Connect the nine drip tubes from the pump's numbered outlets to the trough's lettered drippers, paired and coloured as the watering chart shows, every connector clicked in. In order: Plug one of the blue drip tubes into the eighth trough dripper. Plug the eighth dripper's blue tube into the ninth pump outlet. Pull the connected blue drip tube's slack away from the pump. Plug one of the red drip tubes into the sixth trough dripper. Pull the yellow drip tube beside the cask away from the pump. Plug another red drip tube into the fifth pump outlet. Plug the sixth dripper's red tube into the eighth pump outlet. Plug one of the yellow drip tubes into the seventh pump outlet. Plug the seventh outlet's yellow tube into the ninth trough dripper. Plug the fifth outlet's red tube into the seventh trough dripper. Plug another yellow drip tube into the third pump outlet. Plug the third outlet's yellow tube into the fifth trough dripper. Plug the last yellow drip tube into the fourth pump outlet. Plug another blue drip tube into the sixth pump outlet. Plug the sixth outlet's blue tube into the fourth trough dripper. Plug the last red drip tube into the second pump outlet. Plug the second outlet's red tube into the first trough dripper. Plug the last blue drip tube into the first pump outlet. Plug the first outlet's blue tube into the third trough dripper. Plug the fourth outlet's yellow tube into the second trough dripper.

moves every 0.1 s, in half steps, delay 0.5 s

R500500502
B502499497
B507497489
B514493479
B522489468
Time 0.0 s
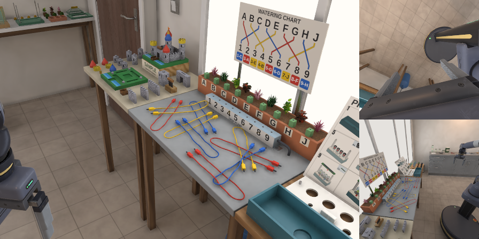C532 R429612339501600500401501514110e368528391

B528486458
B534483449
B539480441
B542478435
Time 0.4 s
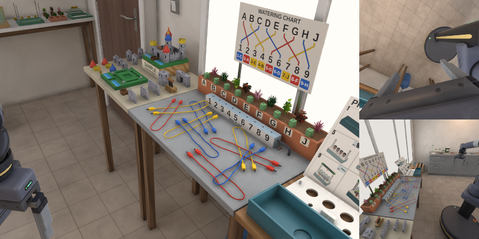C532 R429612339501600500401501516110e369528392

B546475428
B548474425
B551472421
B550473422
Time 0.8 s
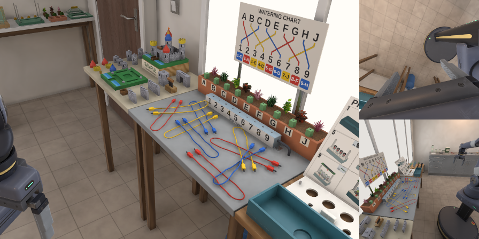C532 R430612341501600500404501529110e377528401

B549473423
B548474425
B547475429
B542477435
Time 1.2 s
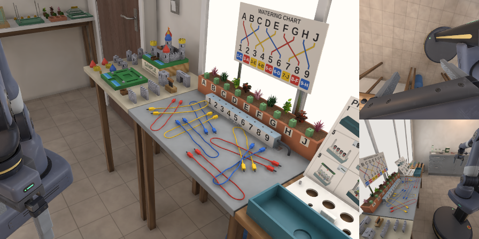C532 R432612342500600500413501550110e392528412

B539479440
B534483448
B528486457
B521489467
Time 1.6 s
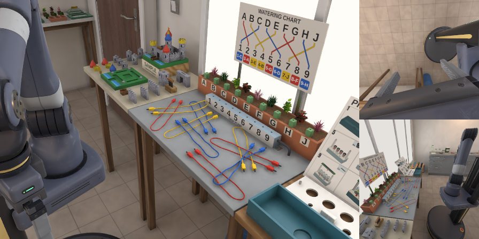C532 R434612343500600499427501568110e412528421

B515493478
B508497489
hold
hold
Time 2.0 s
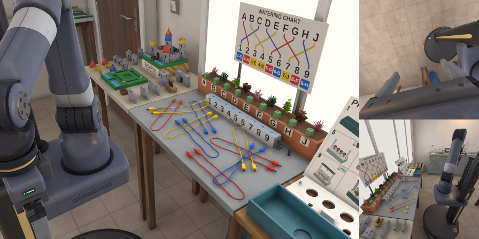C532 R436612344500600499439501579110e428528424

hold
hold
R518500500500502498460
R536500500501506494460
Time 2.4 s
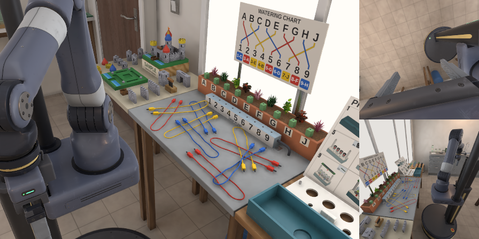C532 R437612344500600499445501583110e435528424

R560500500499512488460
R580498500500516484460
R602498502504520480460
R612500507506522479460
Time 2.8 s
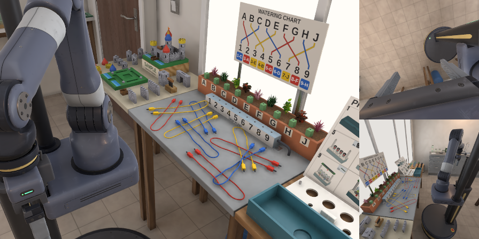C532 R437612344500600499445501583110e435528424

R615500514508524477460
R617500520510526477462
R616500526512528479500
R615502532514528479500
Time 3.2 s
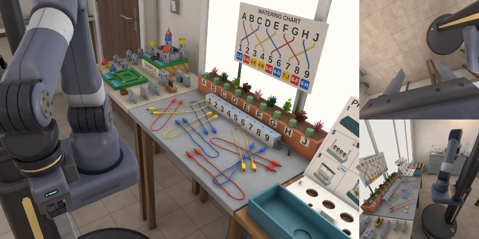C532 R452612344510599499454505588078e437528424

R611502535518528480500
R609504539520528480500
R608504545522528482500
R605504551524530484500
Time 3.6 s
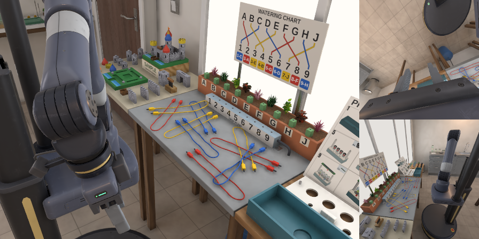C532 R477613347526596503472505596042e440528422

R599506556528530485500
R597508560529530487500
R594510562531530489500
R592510567533532491500
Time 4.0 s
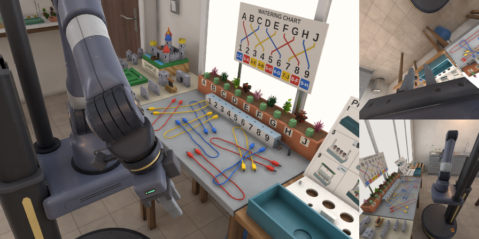C532 R501613355541591509493493600026e445529422

R587512573535532493500
R587514577537532494500
R579516578538534498500
R576518584542534500500
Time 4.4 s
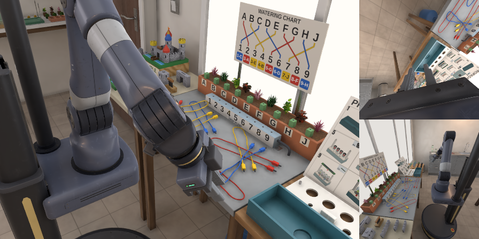C532 R523615368552584517514472595026e450530421

R572520588544534502500
R567524589544536504500
R559526590544536506500
R553530594547536511500
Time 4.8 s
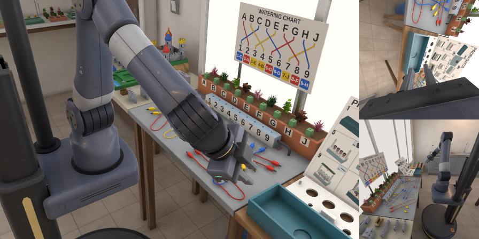C532 R542618384560576525533448578026e456531422

R549532597549536513500
R543536597547536517500
R535538596546536519500
R526542597546536521500
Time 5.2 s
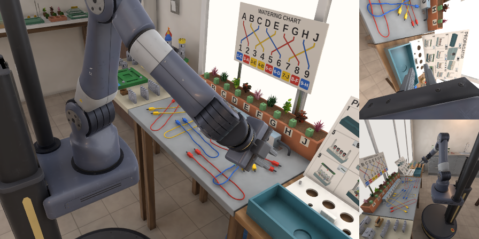C532 R556622400565569531550430551026e463532424

R520546601546538523500
R512550598544538524500
R505550593542536526500
R499554594543536530500
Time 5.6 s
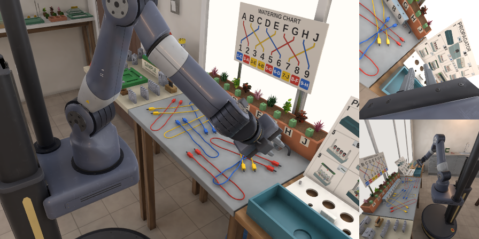C532 R568630424567564537568427504026e472535427

R491556590539536530500
R485560587537538532500
R482554575531534529500
R482544559526526523500
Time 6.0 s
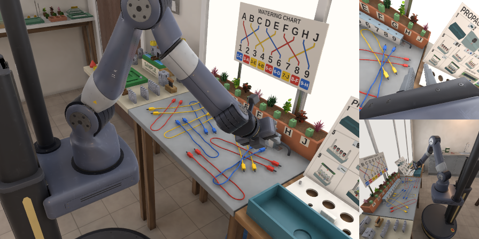C532 R572639442567563539574442466026e480538434

R481536546520520518500
R485526533513516513500
R490516521507510509500
R495510510504504504500
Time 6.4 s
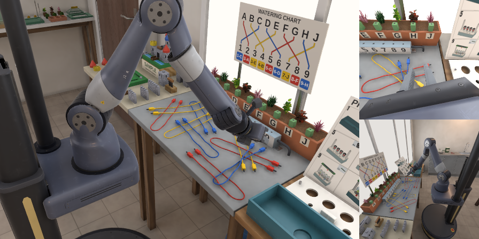C532 R570654465563567540567480429026e488542442

R498504504502502502500
hold
hold
hold
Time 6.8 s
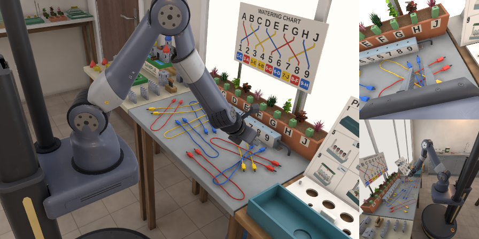C532 R567661473560569541558497419026e492546448

hold
hold
R498496498
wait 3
R508506505
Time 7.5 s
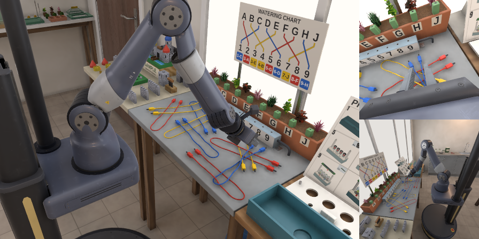C532 R566662475559570540556500417026e493546449

R519512512
R534522522
R543532528
R541542528500502500500
R534546523
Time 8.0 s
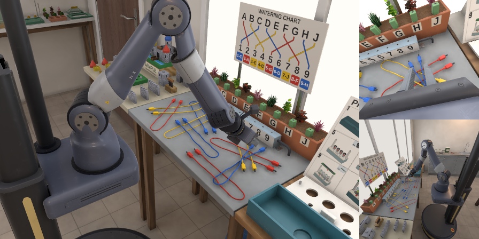C532 R566662475559570540556500417026e493546449

R521542514
R507534507
R502522500
R500512498
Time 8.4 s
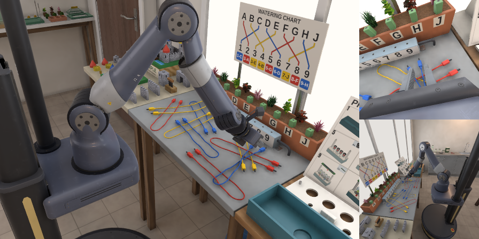C532 R573667479559570540556500417026e499551452

hold
R498504498500500500474
hold
hold
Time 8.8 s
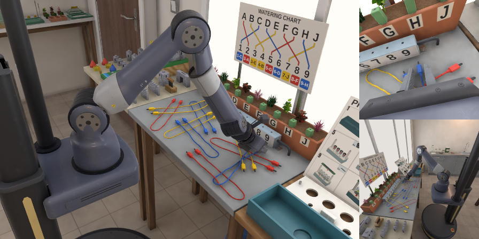C532 R578676483559570540556500417026e506560455

hold
hold
hold
hold
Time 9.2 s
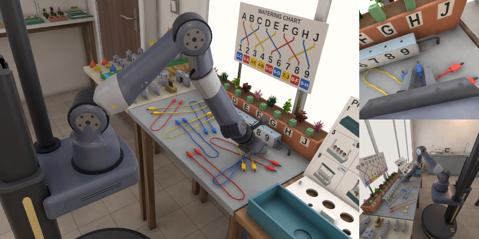C532 R579677483560569540556500417022e507561454

hold
R496498502
R494492501498498500500
R494478499489484491500
R494468497480466482500
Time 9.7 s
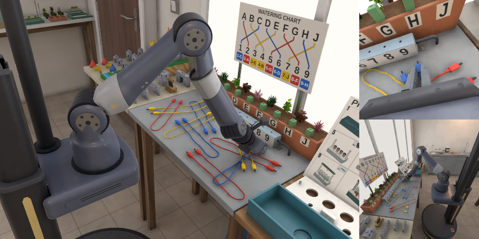C532 R579677482560569540555499417012e507561454

R494460495472456475500
R494456495471454473500
R496454498471454473500
R498454498469454473500
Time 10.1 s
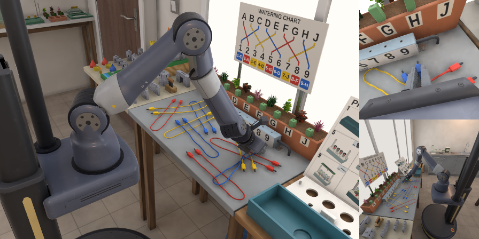C532 R578677483560569540556499417012e506560455

R500456498469456473500
R502456498469456473500
R504456500469456473500
R508456503469456471500
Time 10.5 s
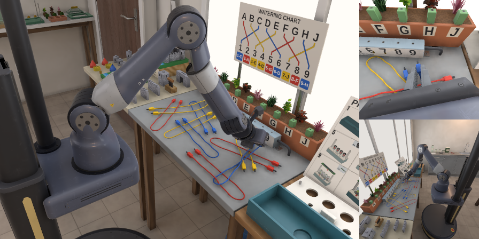C532 R577669482559567544575474439012e502555452

R512458505467456471500
R518460506467456471500
R521464508467458473500
R525466509467458473500
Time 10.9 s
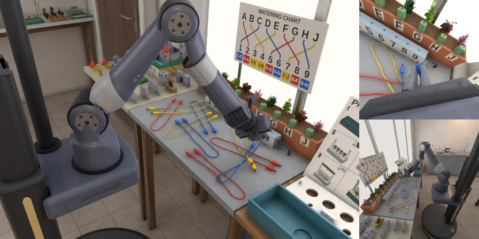C532 R578659482557566548581447477012e497550450

R529468513467456471500
R531474513467458471500
R535478514467460471500
R537480516465460470500
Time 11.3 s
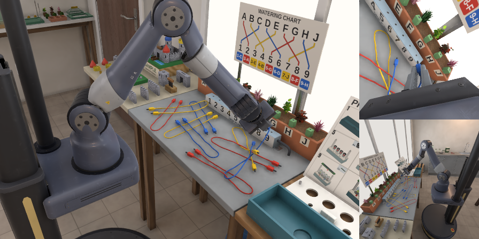C532 R580650483555566550568429519012e494547450

R537482516465460472500
R535486516465460472500
R537488516465460470500
R538492518463460470500
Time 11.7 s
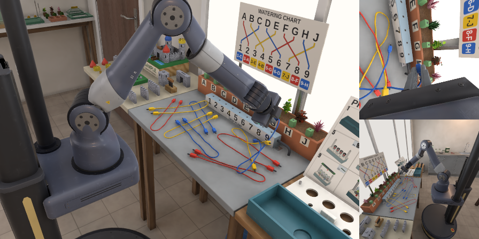C532 R587644485554568551539427556012e494547450

R535498516463460472500
R529502513463462472500
R523508512461460472500
R517510510462462474500
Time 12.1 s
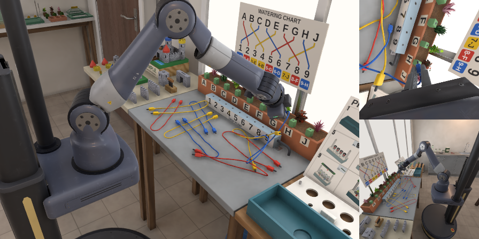C532 R594640488553569549508439579012e496549453

R510512505468468477500
R506508503478478484500
R502506502487488491500
hold
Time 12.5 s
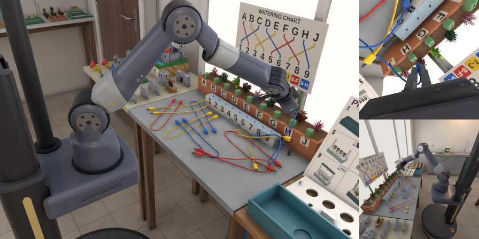C532 R603640492554571545466470589012e500553455

R498500500
hold
hold
hold
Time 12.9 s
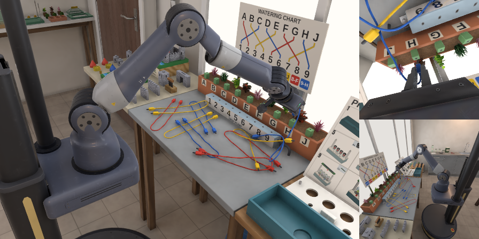C532 R606642494556572541443498582012e502556458

R498502498
R496506498
R496508498
R498510498
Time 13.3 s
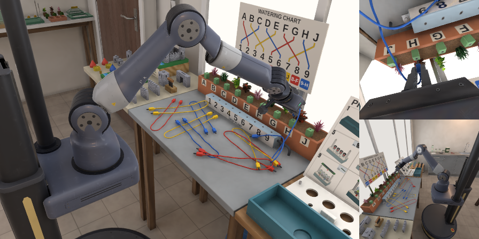C532 R606643494556572540441501581012e502556458

R500514498
R498518500
R496524500
R496528500
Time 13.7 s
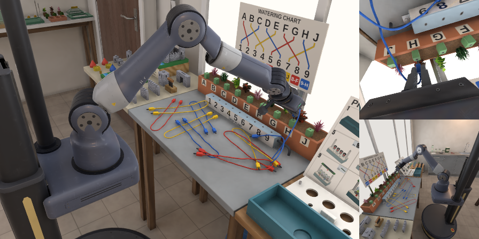C532 R606644494556572540442500581012e503556458

R496526500
hold
R496518500
hold
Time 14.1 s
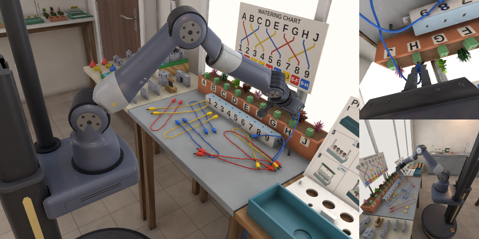C532 R606646494557572540442501581012e504557458

hold
R498510500
R498504500500500504514
R498502500
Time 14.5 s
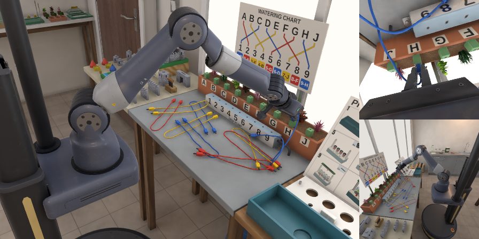C532 R606647494558571541442501581012e504558458

hold
hold
hold
hold
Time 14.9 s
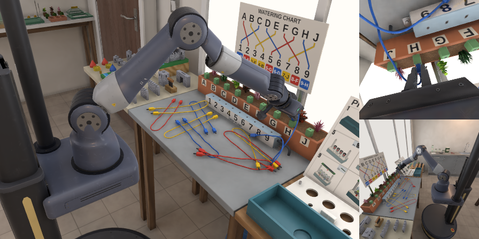C532 R606647494558571541442501581012e504558458

R494494495
R491490493
R487484491
R481478486500500502500
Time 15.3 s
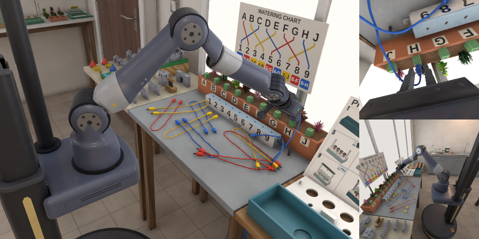C532 R606648494556572540442500581026e504558458

R478474484504506504500
R474476483509516509500
R470478483518528518500
R468480483528540525500
R468484483531544529500
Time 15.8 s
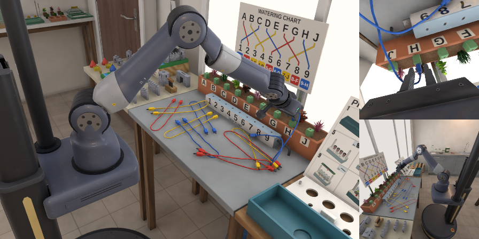C532 R605646493556572540442500581026e503556457

R466490482531546529500
R463496484529546529500
R463502486531544529500
R463506486531544529500
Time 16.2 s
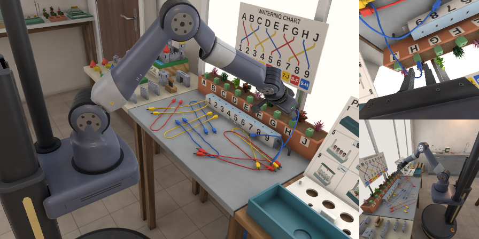C532 R599641490555573539452489587026e498551456

R463512486531546529500
R465514488529546529500
R467516489529544529500
R465518490531544529500
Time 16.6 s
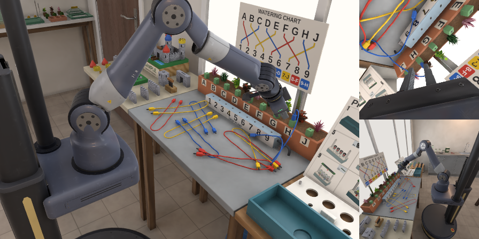C532 R592639486552576538489461592026e493546454

R467518491531546529500
R467520491529546529500
R469522491529544529500
R469522493531544529500
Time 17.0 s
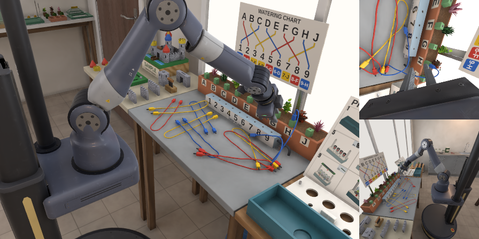C532 R585641484549578539525444579026e490544452

R469522493531544529500
R469522493531544529500
R469522491531546529500
R473522491529546529500
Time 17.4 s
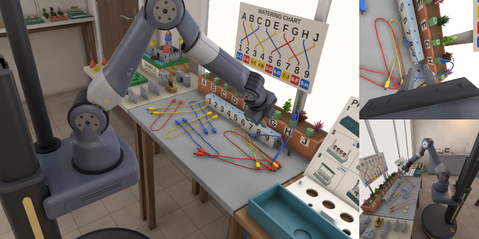C532 R577646481545579541565439546026e489543451

R475520493529546529500
R478516496529544527500
R482512496529544527500
R486510497526538525500
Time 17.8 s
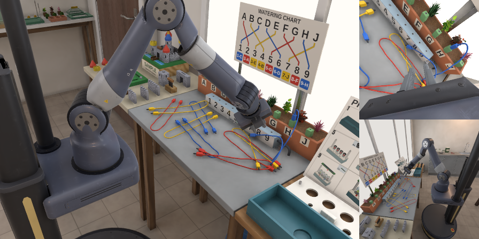C532 R571651480542579545585448511026e489543449

R490508497522532522500
R492504499517524516500
R494502499511516509500
hold
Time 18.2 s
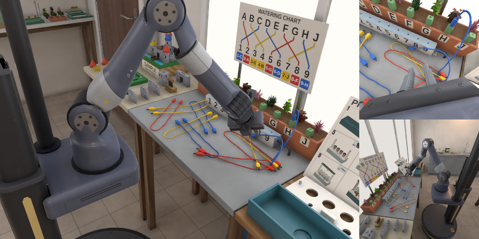C532 R565656478541577549590474465026e490544448

hold
R500498500500500500500
hold
hold
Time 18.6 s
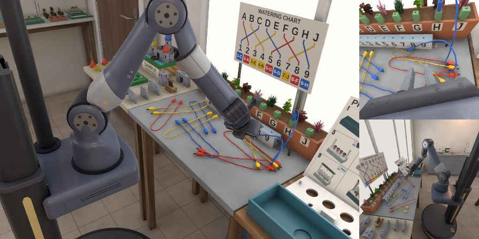C532 R563658478541575552581495442026e491544447

R502492500496486500500
R508484503490472501500
R520482506486460503500
R533484511483450504500
R545488513481448504500
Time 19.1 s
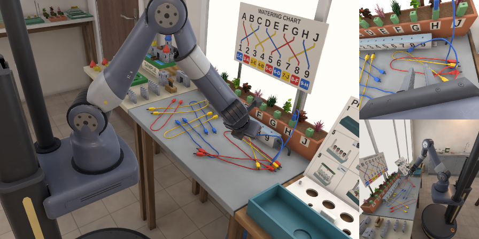C532 R563658478542574552578500438026e491544446

R553492513481448504500
R555494516482448502500
R555500516482448502500
R553504515482448502500
